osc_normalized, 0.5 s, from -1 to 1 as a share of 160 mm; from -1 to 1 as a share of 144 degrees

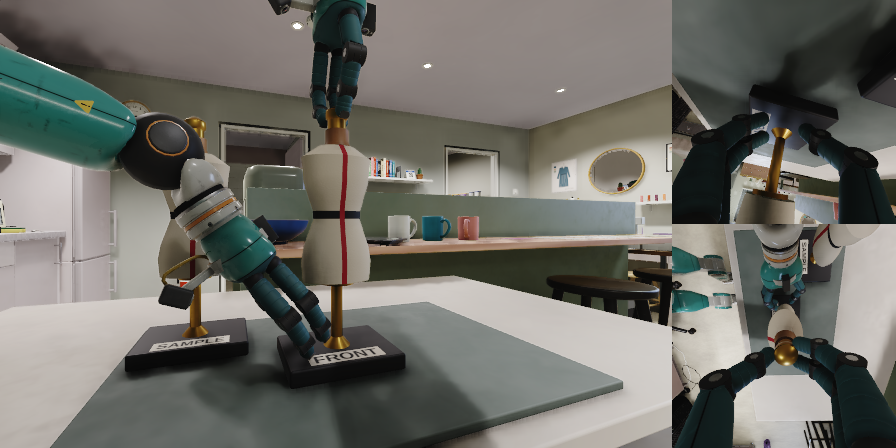R 505 -144 302, -1 1 -100, 100 2 -1, 17, tips 0 -17 145, 12 17 146, -12 17 147. L 504 -101 47, 1 -58 -82, 97 20 -13, 32, tips 0 25 145, 12 -24 146, -12 -24 147. Base. Head -19 0. Camera 179 -29 169, 95 -33 0, -33 -95 0

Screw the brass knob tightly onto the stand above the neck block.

[0.001, 0.009, -0.002, -0.004, 0.005, -0.385, 0.97, 0.000, 0.000, 0.000, 0.000, 0.000, 0.000, 0.000, 0.000, 0.000, 0.000, 0.000, 0.000, 0.000, 0.000, 0.000, 0.41, 0.000, 0.000, 0.000, 0.000, 0.000, 0.000, 0.000, 0.000, 0.000, 0.000, 0.000, 0.000, 0.000, 0.000]
